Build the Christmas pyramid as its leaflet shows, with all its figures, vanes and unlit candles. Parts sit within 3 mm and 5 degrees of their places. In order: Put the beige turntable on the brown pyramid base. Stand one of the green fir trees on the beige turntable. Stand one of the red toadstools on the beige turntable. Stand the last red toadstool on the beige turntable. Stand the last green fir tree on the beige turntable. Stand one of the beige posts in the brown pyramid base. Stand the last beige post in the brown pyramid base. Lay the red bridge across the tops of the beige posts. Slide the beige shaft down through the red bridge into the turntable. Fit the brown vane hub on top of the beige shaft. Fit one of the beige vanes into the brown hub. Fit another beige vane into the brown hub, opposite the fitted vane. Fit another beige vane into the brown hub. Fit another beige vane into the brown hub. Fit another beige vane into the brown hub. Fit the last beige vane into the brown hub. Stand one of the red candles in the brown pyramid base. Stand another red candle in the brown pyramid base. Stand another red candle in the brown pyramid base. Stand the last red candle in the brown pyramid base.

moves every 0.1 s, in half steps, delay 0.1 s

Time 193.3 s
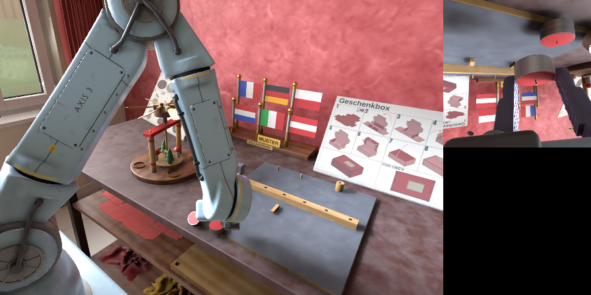C525 R512607386512573567401512504037e474497362

R454494592491484505500
R454496592491484505500
R454496592489484505500
R454494592489484505500
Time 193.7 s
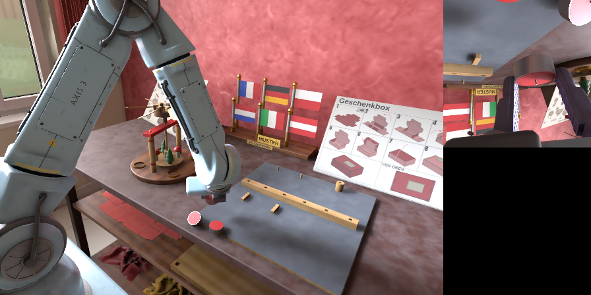C525 R502606407501579562401508492037e463495370

R456494592490486503500
R456496592490486503500
R454496592490484503500
R456496587490484503500
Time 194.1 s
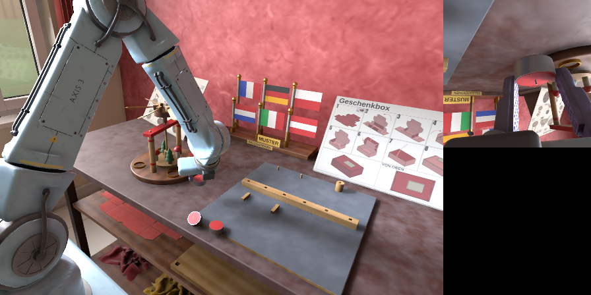C525 R492605427492583555402504479037e454495378

R458500579490486503500
R465514560494492502500
R472528539
R470526532500500500500
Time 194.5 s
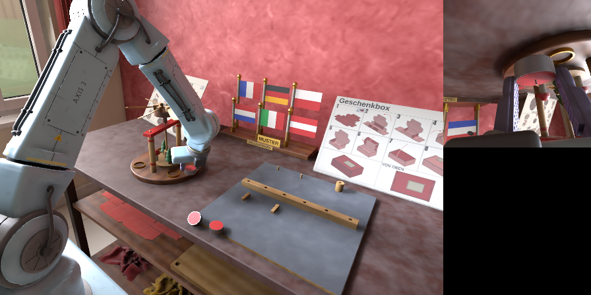C525 R484607443487586549404501471037e449499387

R466520533
R465514531
R469512530
R467512530
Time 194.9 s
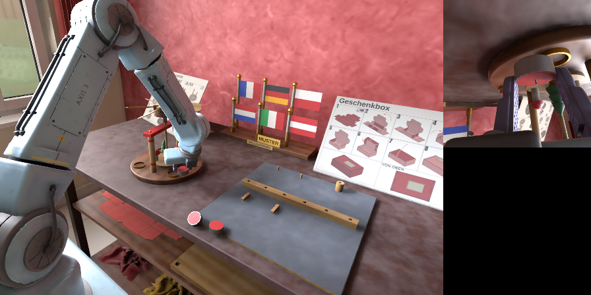C525 R477611450487586549404501471037e446502392

R467514530
R472510527
R477508521
R485506513
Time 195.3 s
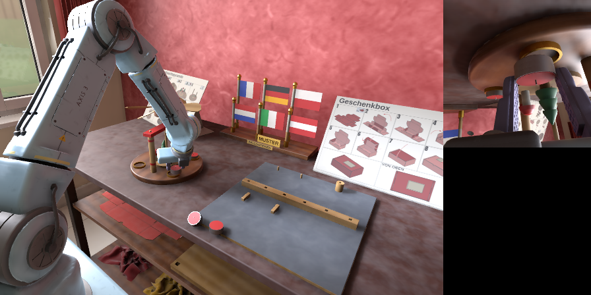C525 R470613456487586549404501471037e443504396

R495502504
hold
hold
R498502501498500501500
R494504500
